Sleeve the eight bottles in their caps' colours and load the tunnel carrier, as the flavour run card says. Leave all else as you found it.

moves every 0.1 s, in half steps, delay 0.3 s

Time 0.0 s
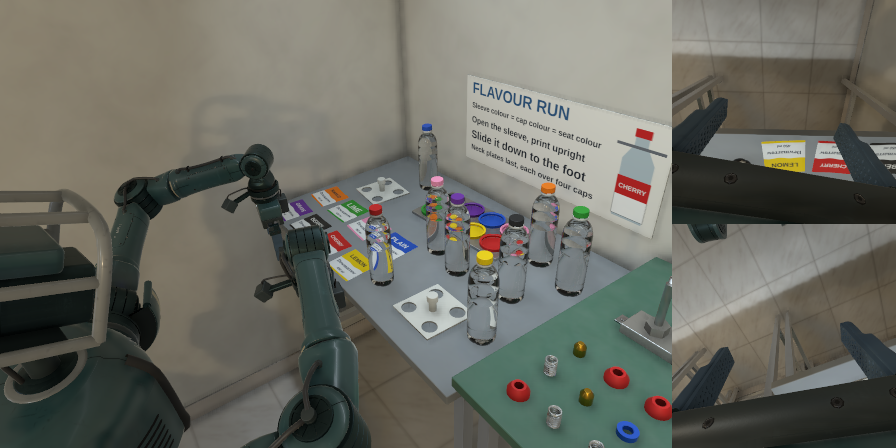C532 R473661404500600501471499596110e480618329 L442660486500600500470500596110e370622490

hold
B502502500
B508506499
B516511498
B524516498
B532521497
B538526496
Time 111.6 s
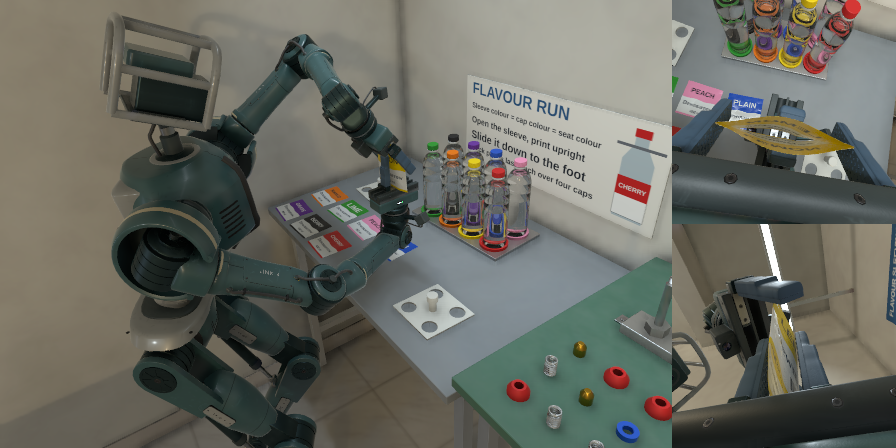C532 R515614498500400500588500548033e470658438 L518623501549582531552500415102e470570556

hold
L500500500500500500496
R500502500
R500504500
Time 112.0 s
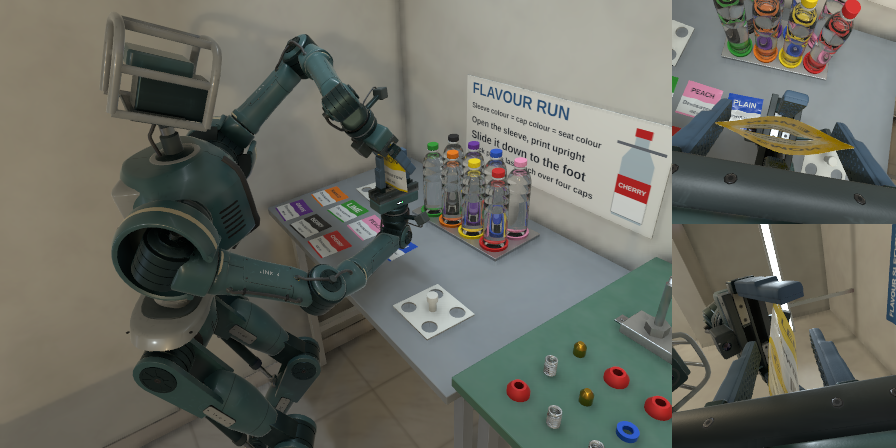C532 R515614498500400500588500548051e470658438 L518623501549582531552500415102e470570556

R500504500
R500504500
R500506500
R500506500
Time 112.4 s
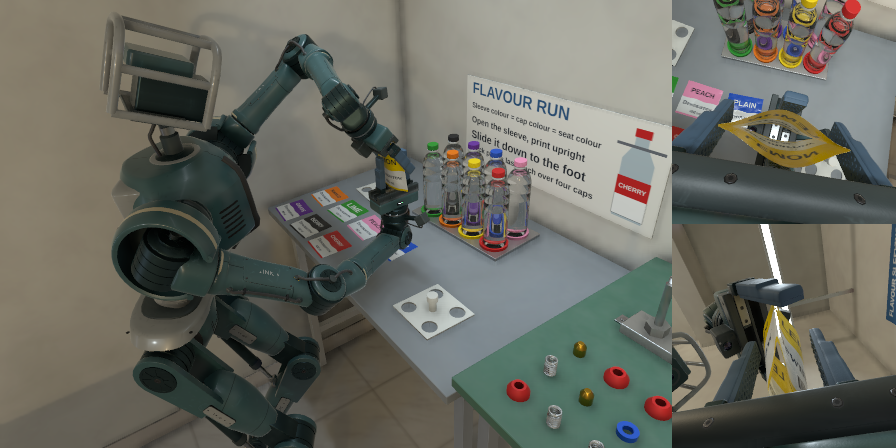C532 R515615498500400500588500548051e470658438 L518623501549582531553500415098e470570556

hold
hold
hold
R500502500 L500494500
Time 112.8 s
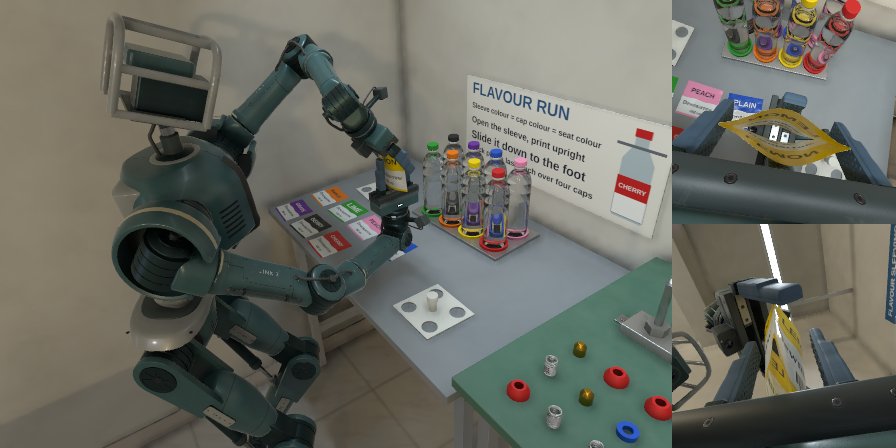C532 R515616498500400501588501548051e470658439 L518623501549582531553500415098e470570556

R500504500500500500518 L500486500
R500508500 L500474500
R500512500 L500464500
R500514500 L500456500
R500514500 L500450500e483478497
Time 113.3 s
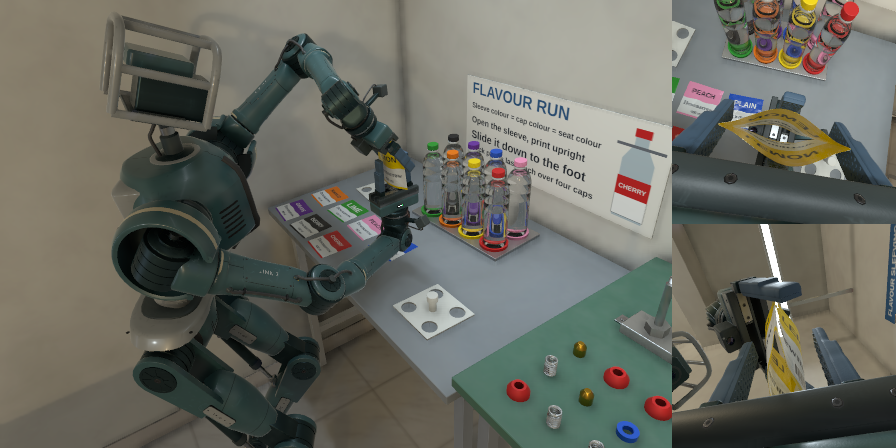C532 R515617498500400500588500548066e470659439 L518620501549582531552500415098e469569556

R500514500 L500446500
R500514498 L500450502
R497516484497502505500 L510462508500506500500
R495518466496504509481 L520474516500512500500
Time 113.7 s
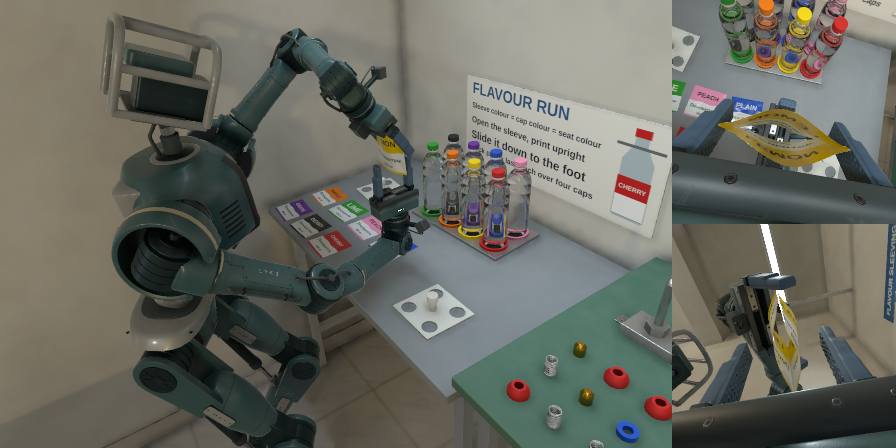C532 R515620498500400500588500548069e469659440 L518609501549582531552500415098e466565555

R491518441495504515500 L532492526500518500500
R487512421494506520500 L542510534498524500500
R486506407491508524500 L552522540500528500500
R485496401491510524500 L556528543500532500500
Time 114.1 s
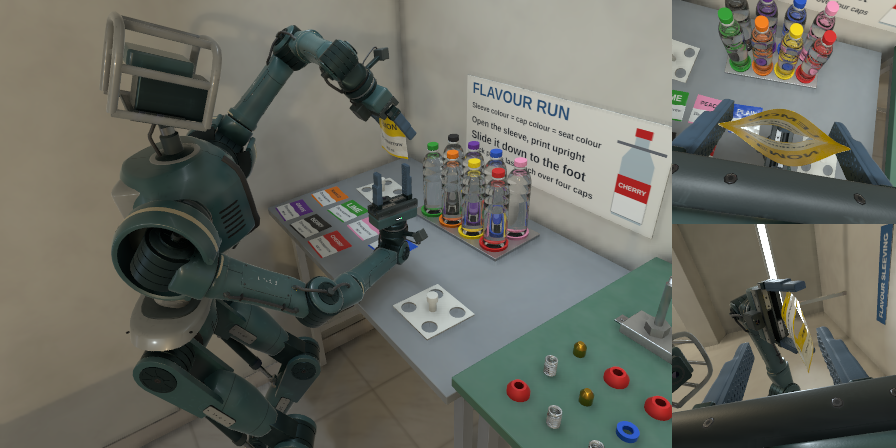C532 R514623491507400503588508546056e468665428 L522603505551582526545500411098e465566559

R482486399493510524500 L557530545500532500500
R483480403493508524500 L557530545500532500500
R483476403491508522500 L555530545500532500500
R483472403491510522500 L555530545500532500500
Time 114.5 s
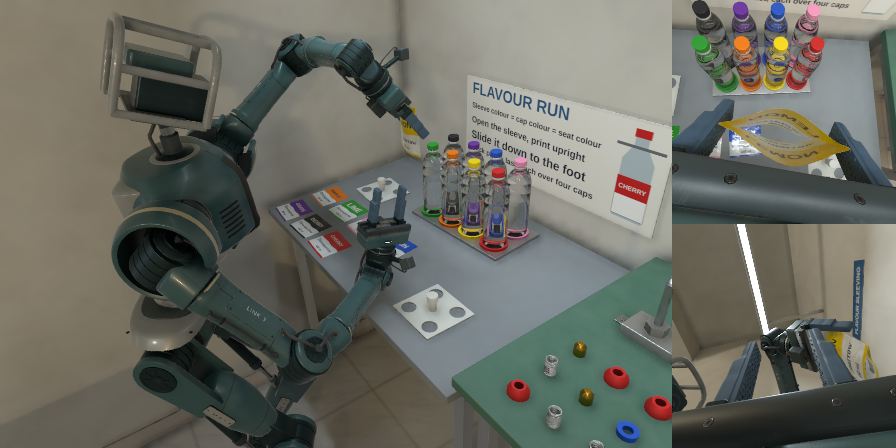C532 R512623470527404509588528539050e459671400 L534609514556582514524500403098e465574570

R483472403493510524500 L555528545500532500500
R483472403493508524500 L554528544498532500500
R483474401493508524500 L547526539498530500500
R485478403493510524500 L540522532500526498500e499522515
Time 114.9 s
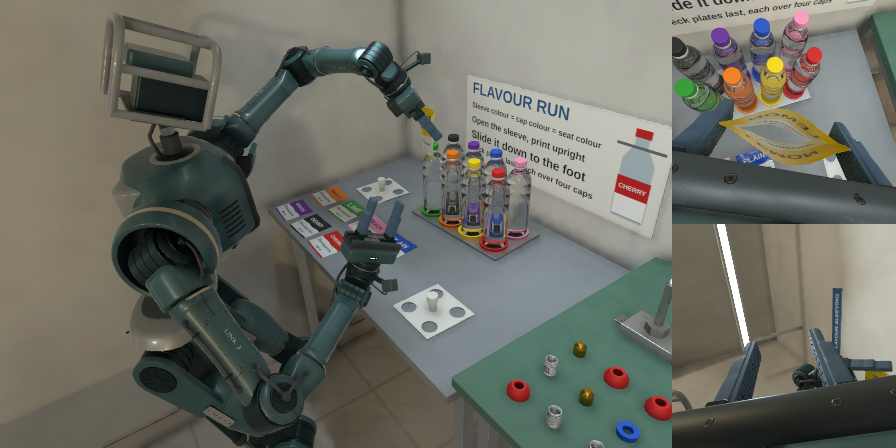C532 R508617448545412513583547530050e446668376 L546615524557582500500500400098e465583579

R485484401493510524500 L529516522500518498500
R483490401493510524500e427396418 L517508515500510500500
R483500403492510522500 L508504507
R485506411492508520500 L502502502500502500500
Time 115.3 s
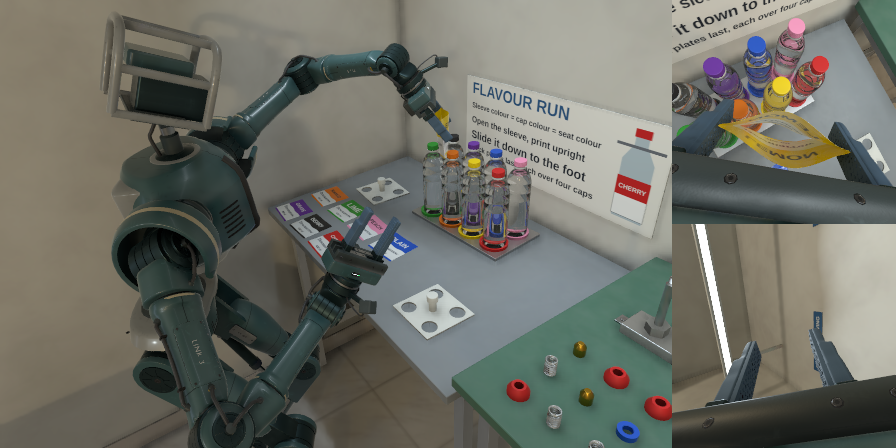C532 R505613427562423515574563521050e431654355 L555620532557582488481499402098e465589582

R490508433495506515500
R494508454496504511500
R499506478
R500502492500502502500
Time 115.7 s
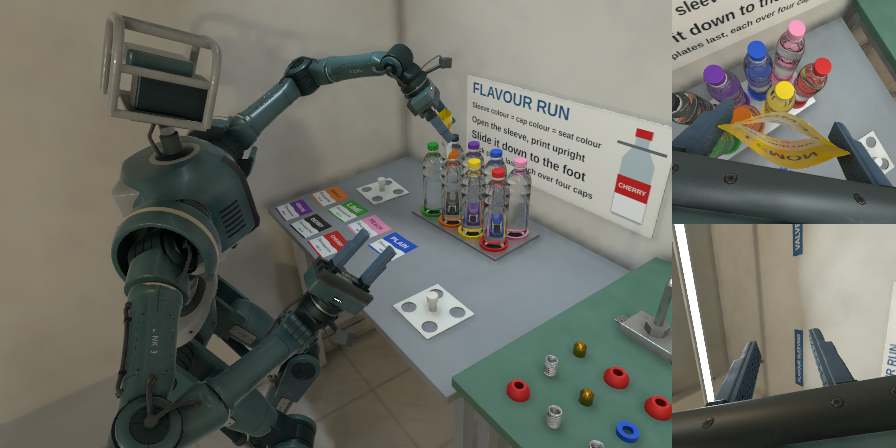C532 R502613408574434515565575513050e416630343 L556621533556582487478499402098e465589582

hold
hold
hold
L507502494506500499500
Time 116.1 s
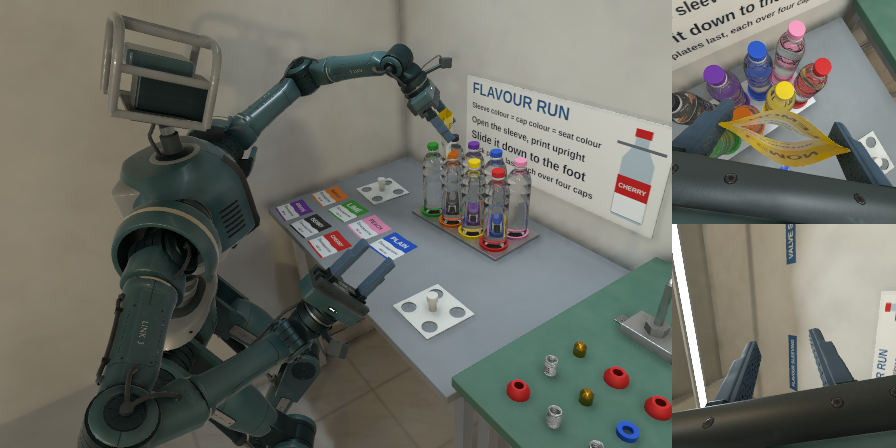C532 R502614405576436515563577512050e414625342 L556621533556582487478499402098e465589582

L516506488512500499500
R500500500 L526510480520500500500
L538514476526498498500
L545516470533498499500
L545518470533498499500
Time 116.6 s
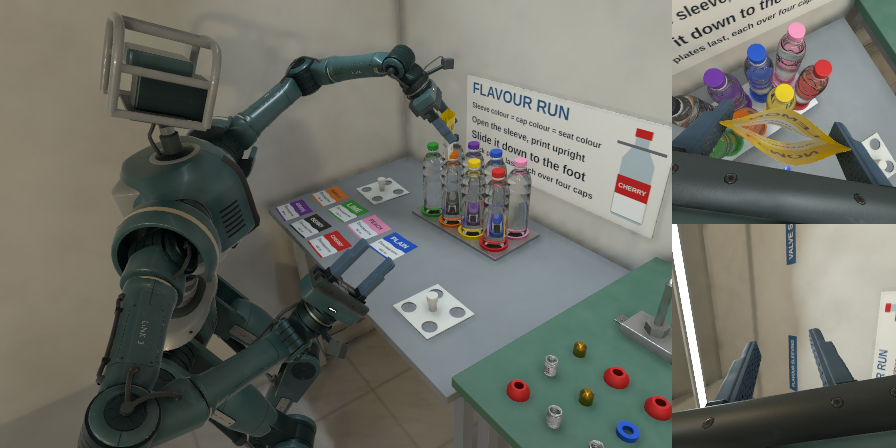C532 R502614405576436515563577512050e414626342 L559622531556582492479505402098e469588577

L539516473528500498500
L533516481524500499500
L522514489516500499500
L514516497508500498500
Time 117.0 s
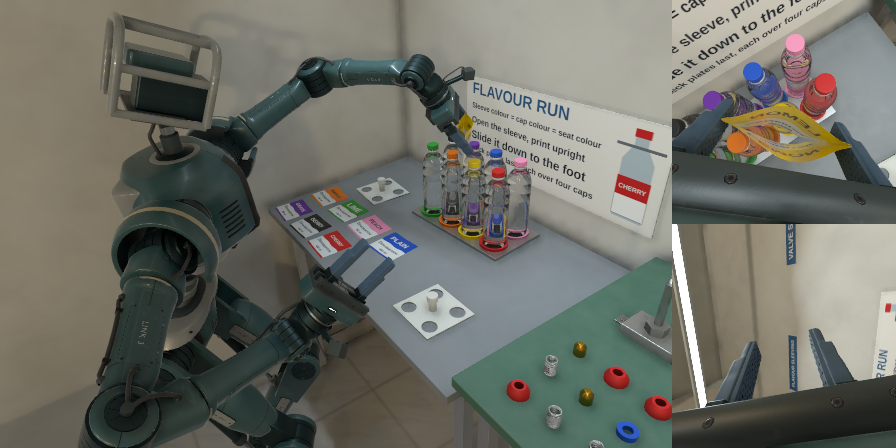C532 R502614405576436515563577512050e414626342 L567625525556582510480525405098e476586564

L505516505
L502516508496500501494
L502516510488500503500
L502514510480500504500
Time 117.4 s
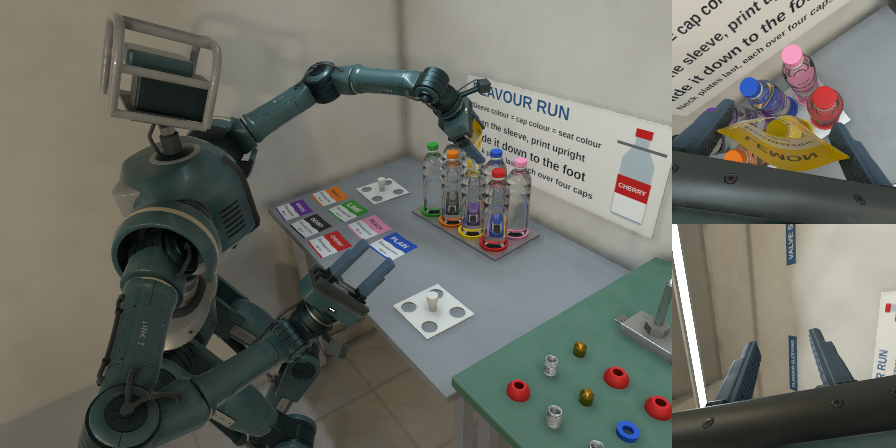C532 R502614405576436515563577512050e414626342 L572629523557580520480537410098e480588555

L503514512473500506500
L503512512469500507500
L503512512469500507500
L502514510471500508500
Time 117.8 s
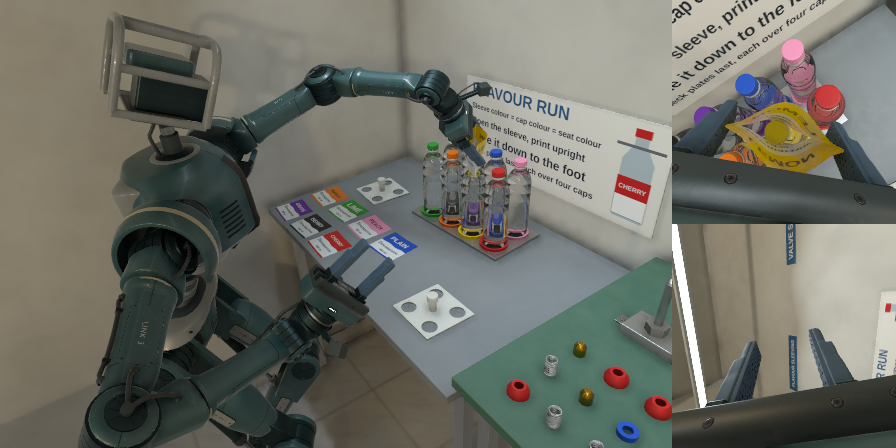C532 R502614405576436515563577512050e414626342 L573632525555583512479527406092e480591560

L502518508479500507500
L503524505486500503494
L500528502
L500532500498500502490
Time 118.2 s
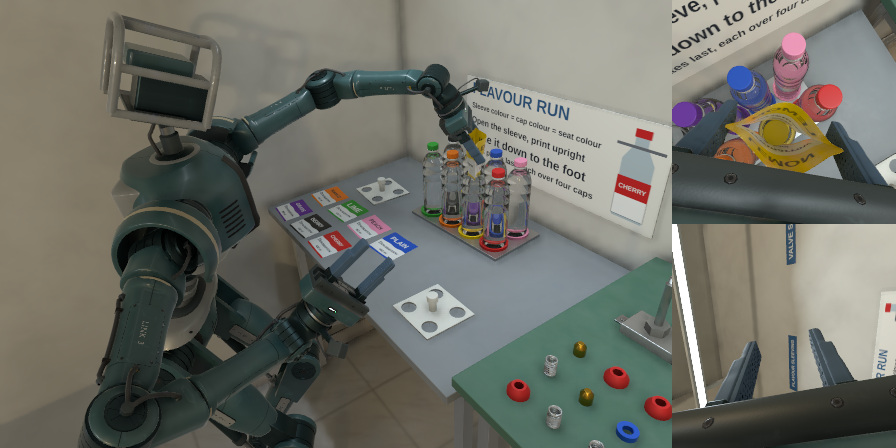C532 R502614405576436515563577512050e414626342 L573635528550586493479505402092e479596565

L500532500501500504500
L498536500502500508492
L498536500503500514500
L498538500506500519500
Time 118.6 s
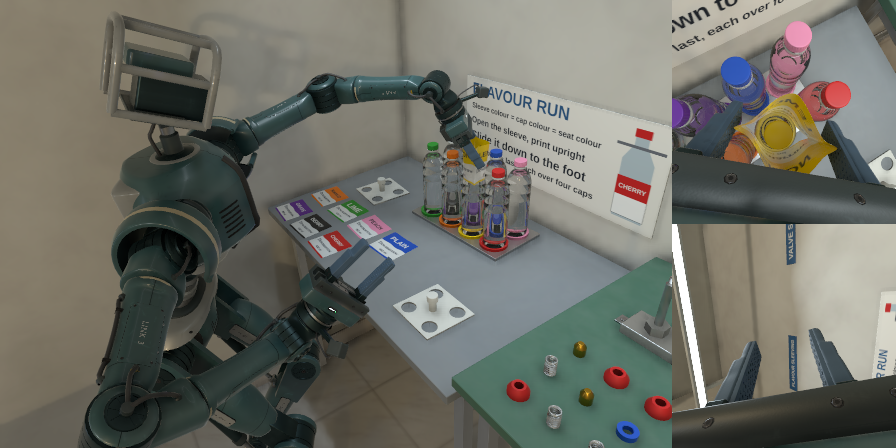C532 R502614405576436515563577512050e414626342 L574641528549586489478500402079e479599566

L498538498507500521500
L496536501505500522497
L496536501504500520500
L498532498503500516500
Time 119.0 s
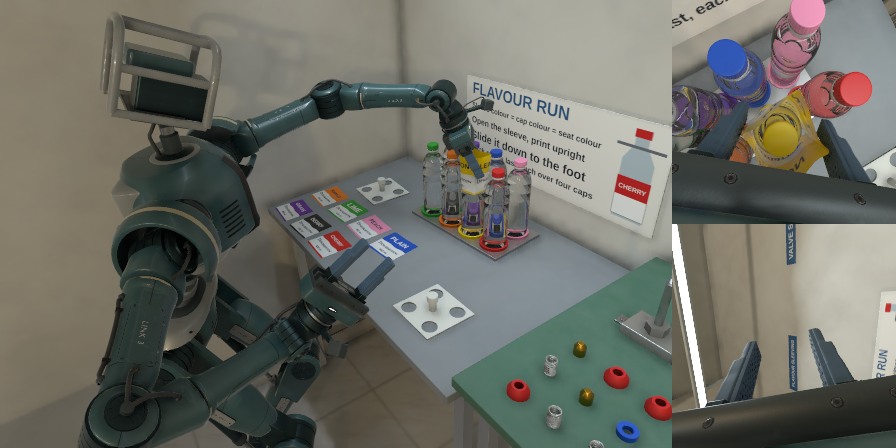C532 R502614405576436515563577512050e414626342 L573650528539592492478500402071e483603559

L498524498503500512500
L498514500502500508522
L500508500
hold
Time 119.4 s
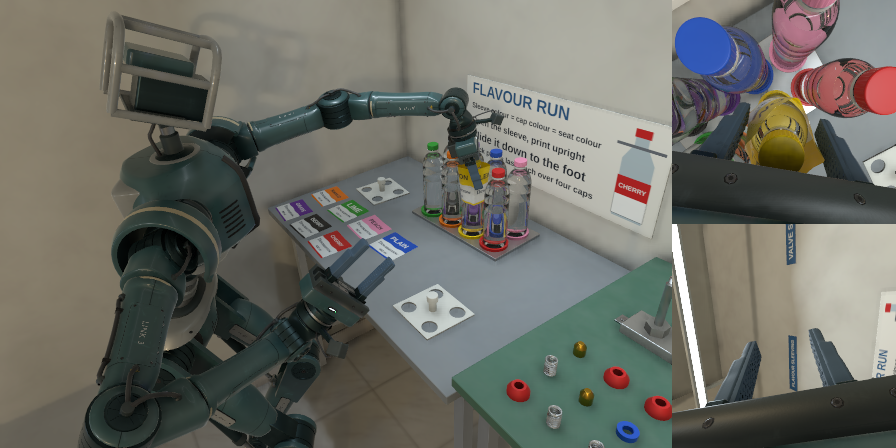C532 R502614405576436515563577512050e414626342 L572657528526596494478500402068e486606551

L500500500
hold
hold
hold
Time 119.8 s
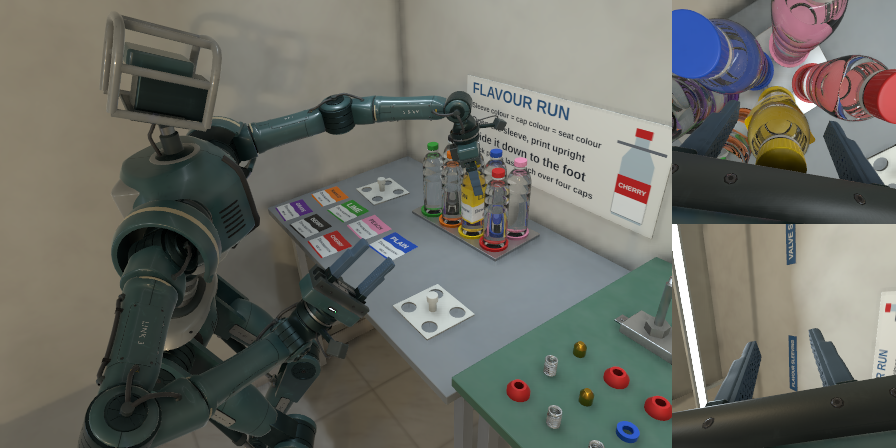C532 R502614405576436515563577512050e414626342 L572659528524597495478500402090e487607549

L500490500
L500478500
L500460500
L500446500
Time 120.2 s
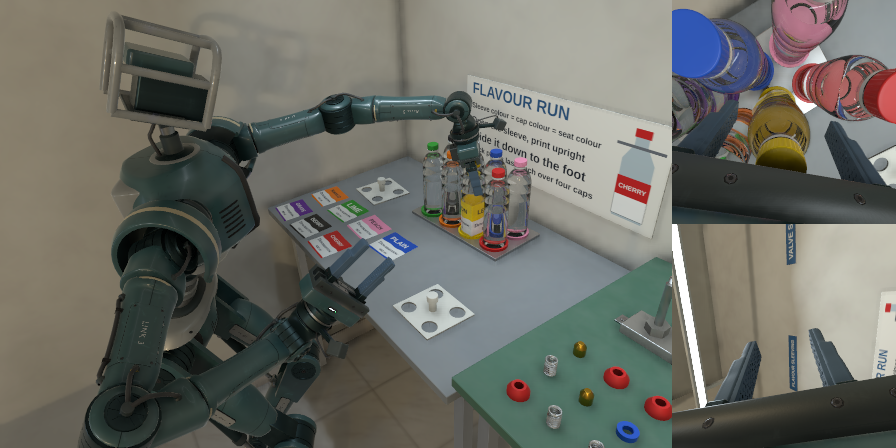C532 R502614405576436515563577512050e414626342 L572658528524597495478500402090e487607549

L496432499500498500500
L487428499500496500520
L471434498502492500500
L453448498502488500500
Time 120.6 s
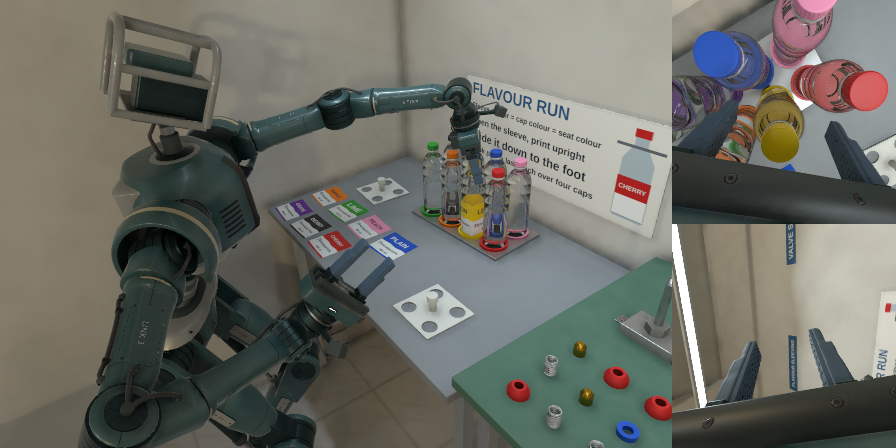C532 R502614405576436515563577512050e414626342 L572649528524597495479500402090e486603548

L432468498500482500500e466462579
L415488496500478500500e459468585
L409512495500476500500e460482578
L411532495500476500500e463492565
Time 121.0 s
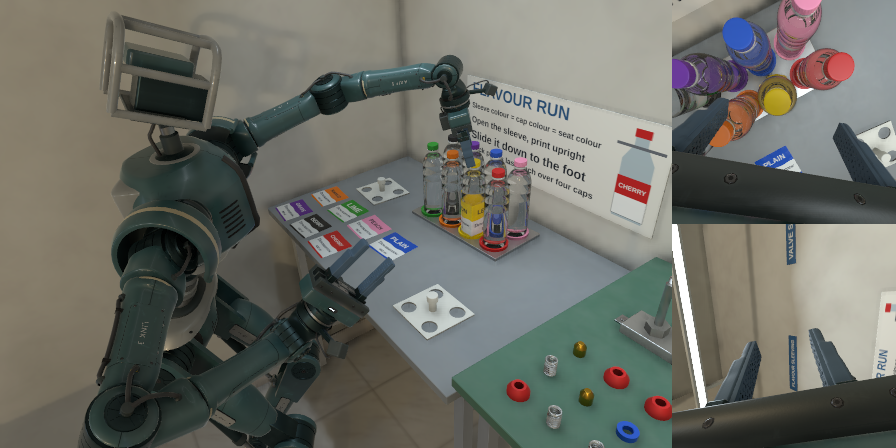C532 R502614405576436515563577512050e414626342 L564635528525597497486501401110e483595554

L417548495498476500500
L421560496500474500500
L428570497500474502500
L436576495500476502500
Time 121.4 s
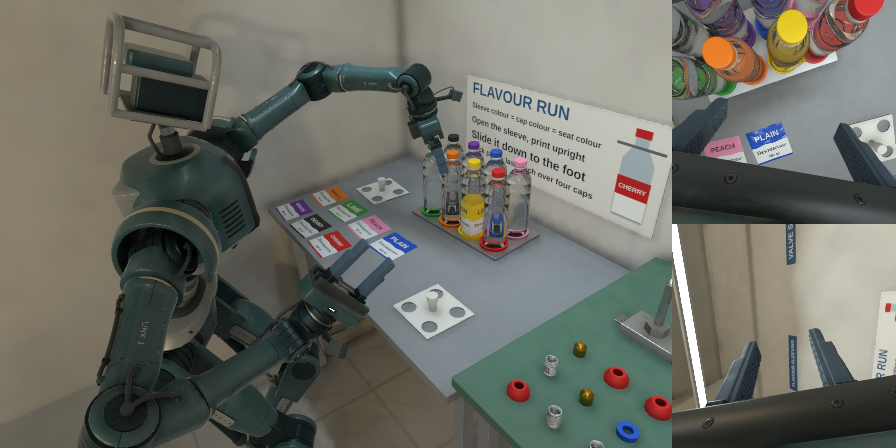C532 R502614405576436515563577512050e414626342 L543640526526597502506500400110e472590574

L440580497500476500500
L444582498500476500500
L446586497500474500500
L451586498500474500500
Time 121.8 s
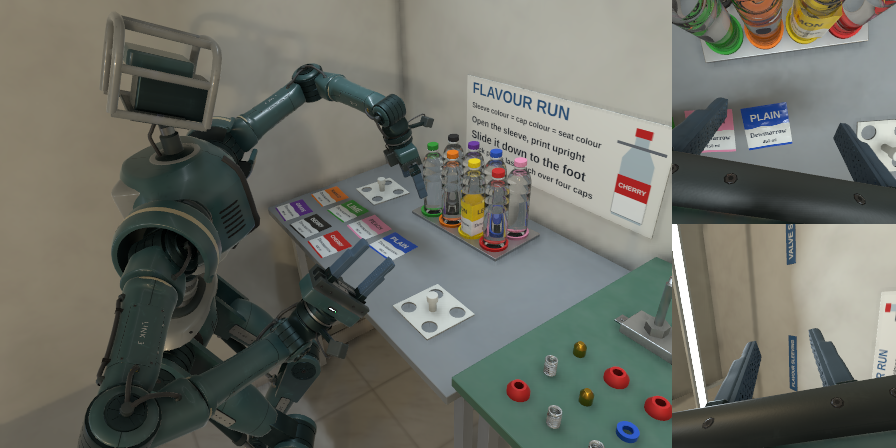C532 R502614405576436515563577512050e414626342 L530654525525597507523501403110e470593579

L459578499500478500500
L467564499498482500500e507520496
L475548499500488500500
L484530499500492500500
